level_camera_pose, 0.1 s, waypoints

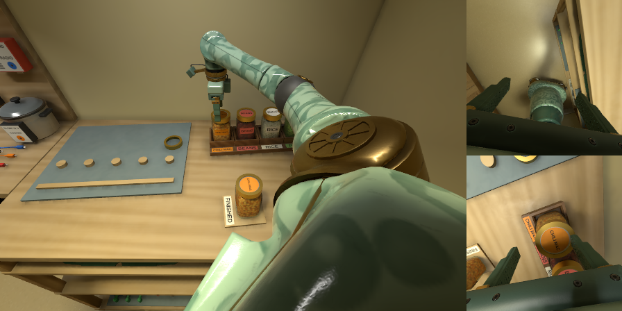R -53 405 640, 1 100 0, 3 0 100, 86. L -527 394 57, 3 100 -2, 51 0 86, 110. Base. Head -59 45. Camera 581, 0 70 71, 100 0 0
R487601410501600500503500600086 L368599264503600498551500586110 B500500500 E500500

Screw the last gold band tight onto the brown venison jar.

L368598264502600498551500586110 B525513500
